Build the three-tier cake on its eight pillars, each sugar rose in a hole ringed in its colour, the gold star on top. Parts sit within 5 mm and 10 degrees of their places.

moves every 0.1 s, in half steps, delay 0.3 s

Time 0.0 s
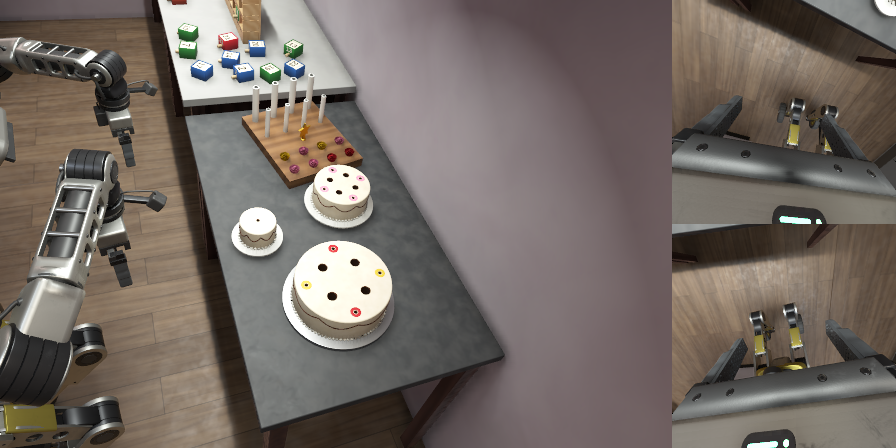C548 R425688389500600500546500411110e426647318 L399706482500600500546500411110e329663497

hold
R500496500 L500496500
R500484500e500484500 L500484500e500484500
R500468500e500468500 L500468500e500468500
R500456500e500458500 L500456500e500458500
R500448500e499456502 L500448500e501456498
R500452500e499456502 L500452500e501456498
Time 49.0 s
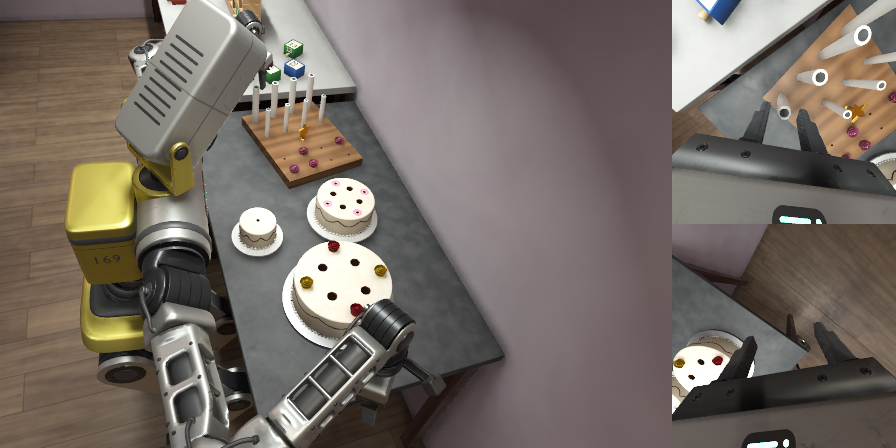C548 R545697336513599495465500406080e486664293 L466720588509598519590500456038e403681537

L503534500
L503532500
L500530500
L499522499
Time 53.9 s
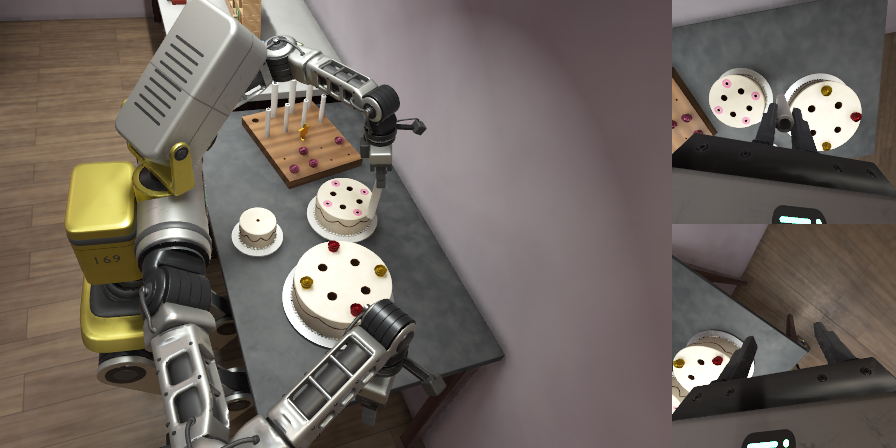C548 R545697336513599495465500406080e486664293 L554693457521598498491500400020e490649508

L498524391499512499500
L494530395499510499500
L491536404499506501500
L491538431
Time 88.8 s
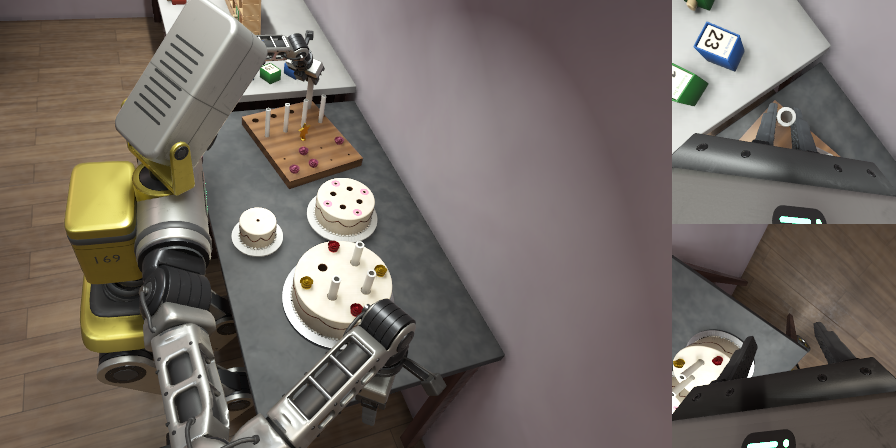C548 R545698336513599495465500406080e486664293 L510724617528581552588500453020e439672543

L502416482
L504414460500502500500
L505420439500504500500
L507430421500506500500
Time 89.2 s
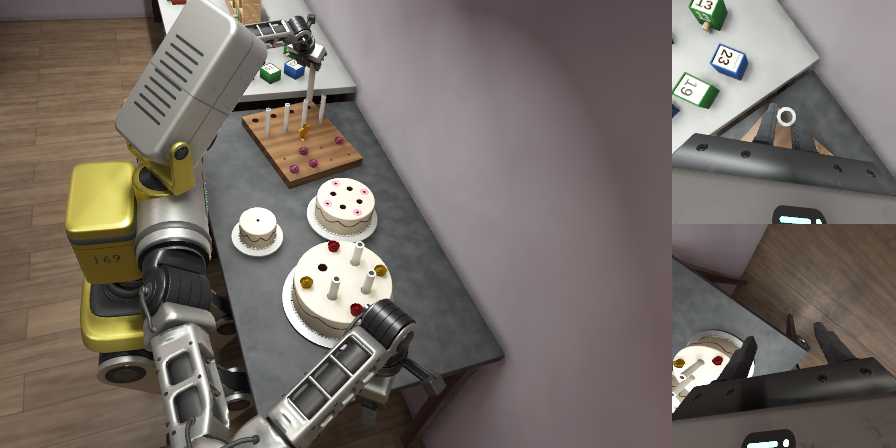C548 R545698336513599495465500406080e486664293 L510708614528581552588500453020e437668543

L509444408499508501500e470488498
L510456401499510501500
L510466396500512500500
L511476393500512500500
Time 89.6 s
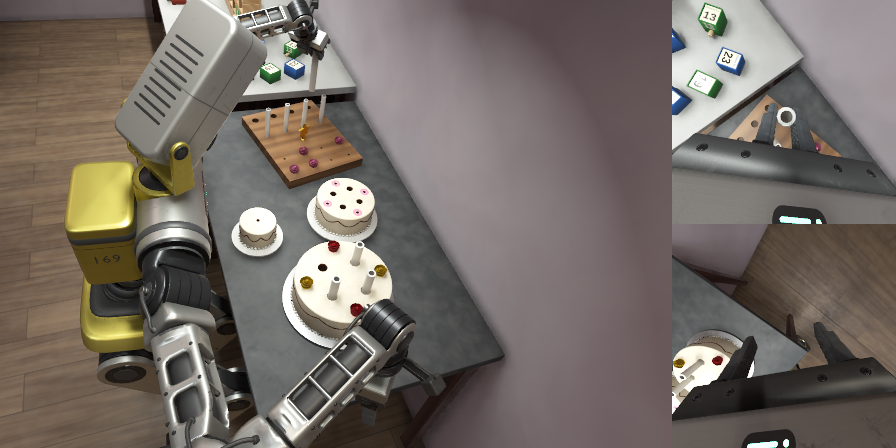C548 R545698336513599495465500406080e486663293 L511695599530581551586500449020e430666543

L512482391499514501500
L512486388497514500500
L512490388497516500500
L512494388499516501500
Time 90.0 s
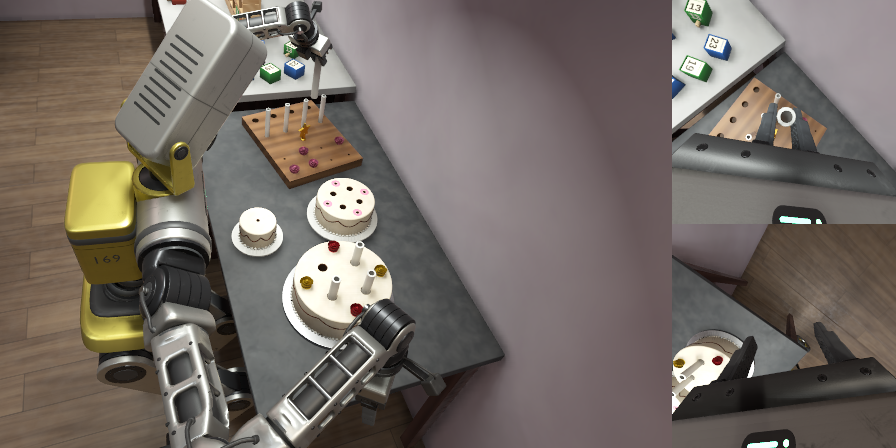C548 R545697336513599495465500406080e486663293 L513688577534580549581501442020e426666543

L513496387499518501500
L513500387499518501500
L512500388500518500500
L511502387500518500500e526478498
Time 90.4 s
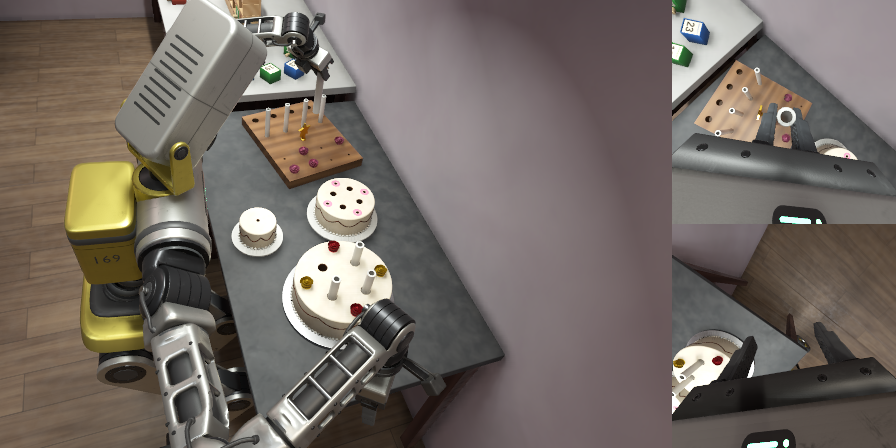C548 R545698336513599495465500406080e486663293 L516686553539581544574500433020e427666543

L511502387497518500500
L512504388497518500500
L512506388499518501500
L512508388500518500500
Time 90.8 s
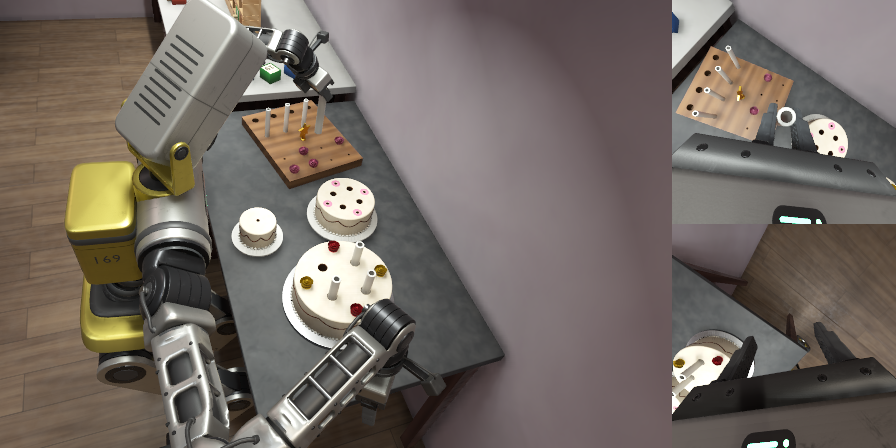C548 R545698336513599495465500406080e486664293 L518686529545581539565500424020e433661543

L512508388500518500500e560464484
L511510390499518501500
L511510390499516501500
L511512390499516499500
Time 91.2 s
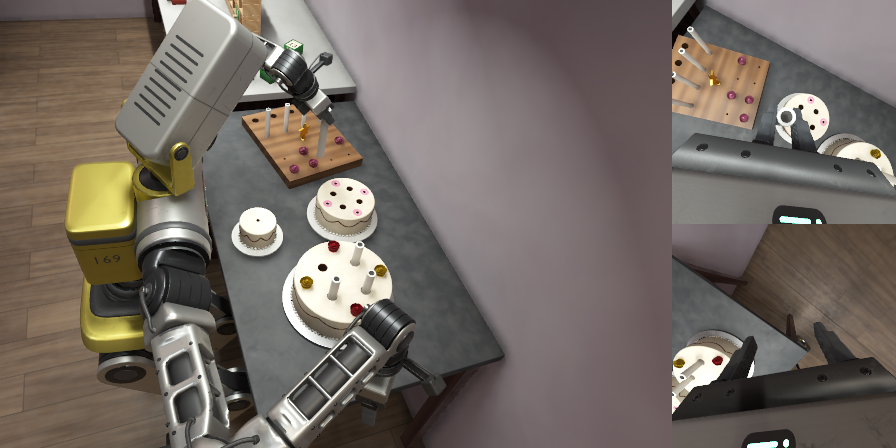C548 R545697336513599495465500406080e486664293 L521688503550581532553501415020e445655540

L511514390499516499500
L511514390500514500500e582464446
L509516391500512500500e583466437
L509518391500512500500e582474429
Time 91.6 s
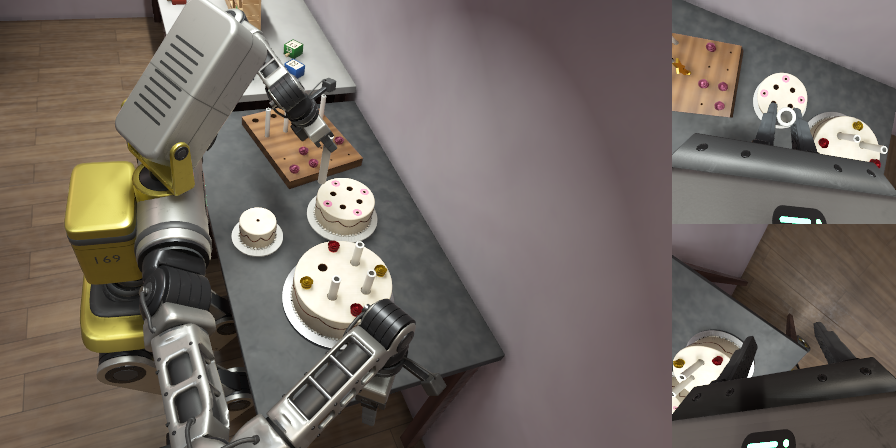C548 R545698336513599495465500406080e486664293 L523690482553581526544500410020e462648532

L509520391499512501500e579482424
L509524391499510501500e575488417
L509526394499508499500e570494411
L509534400499506499500e563502409
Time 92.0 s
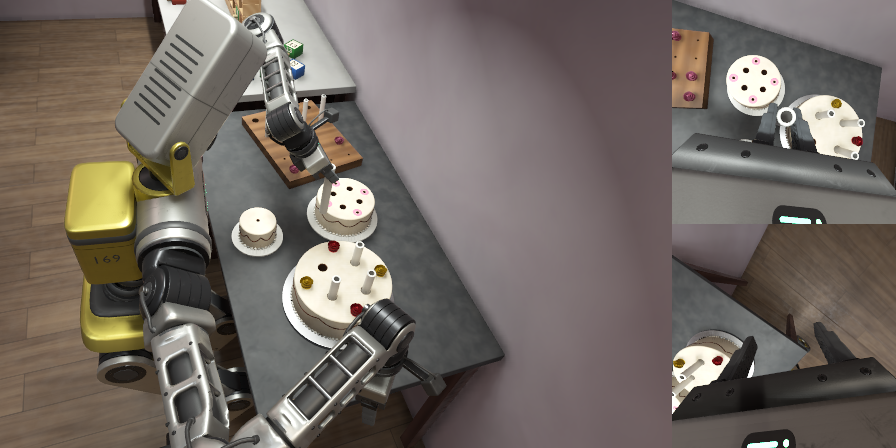C548 R545697336513599495465500406080e486663293 L525694459554581522536501407020e479642517

L509538408
L506540434500504500500
L504538460
L502524484
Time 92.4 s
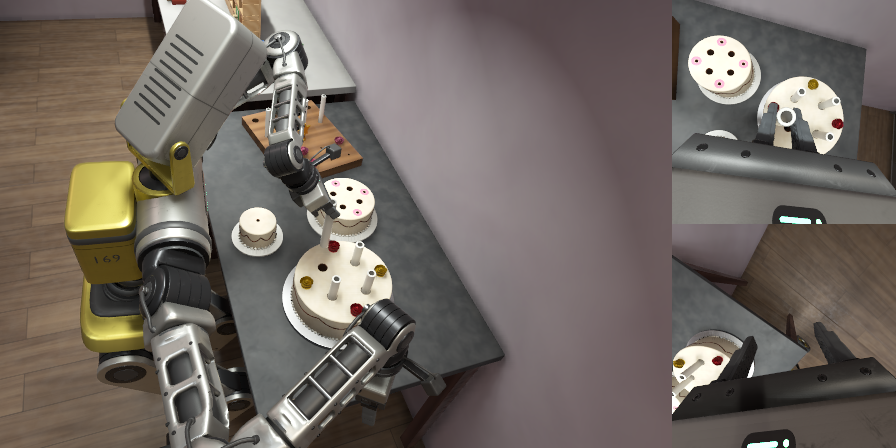C548 R545698336513599495465500406080e486663293 L527701438555581519533500406020e493642498

hold
hold
hold
hold
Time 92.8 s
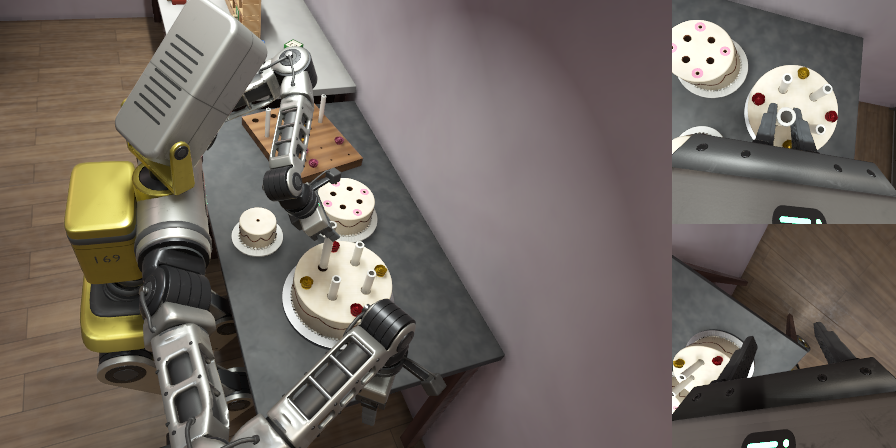C548 R545698336513599495465500406080e486663293 L527706432556581519531500405020e496645492

L497504500
L497510500
L497518500
L499528499
L500548500
